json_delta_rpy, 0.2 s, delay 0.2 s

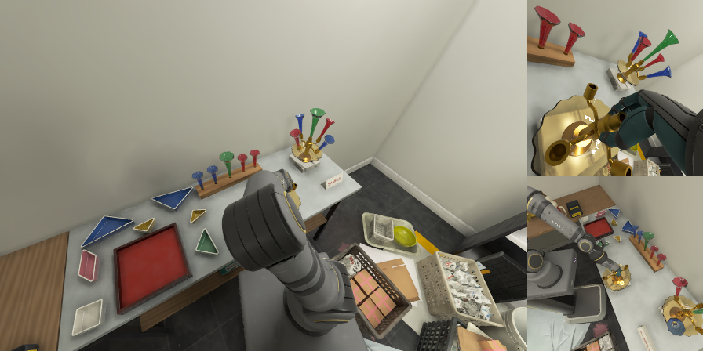R 445 -4 158, 0 0 -100, 77 -64 0, 23, tips 13 20 104, 20 56 105, 5 55 105. Camera 37 182 768, 63 -16 -76, -21 -98 3

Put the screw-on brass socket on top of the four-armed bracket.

{"arm": {"position": {"x": 0.3, "y": 0.1, "z": -0.9}, "rotation": {"roll": -0.1, "pitch": 0.0, "yaw": -20.2}, "grip": 0.10, "index": {"index_x": 0.6, "index_y": -0.9, "index_z": 0.0}}}
